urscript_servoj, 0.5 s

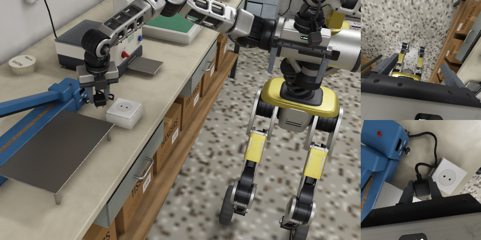R joints -44 123 15 59 -63 83 -58, 412 -604 954, -16 -15 -98, -67 74 -1, 35. L joints 130 3 -89 82 129 -98 82, 336 -60 1136, 0 0 -100, 0 -100 0, 110. Torso joints 349. Camera 1194 -88 1589, -75 -24 -61, -34 94 5
servoj([-0.7635, 2.1535, 0.2704, 1.0277, -1.1027, 1.4477, -1.0146]) # right
rq_move(174) # right
servoj([2.2650, 0.0531, -1.5600, 1.4246, 2.2548, -1.7061, 1.4240]) # left
rq_move(0) # left
set_torso([0.349])

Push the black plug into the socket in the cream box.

servoj([-0.5838, 2.1163, 0.1745, 1.1750, -1.0716, 1.5077, -0.5946]) # right
rq_move(255) # right
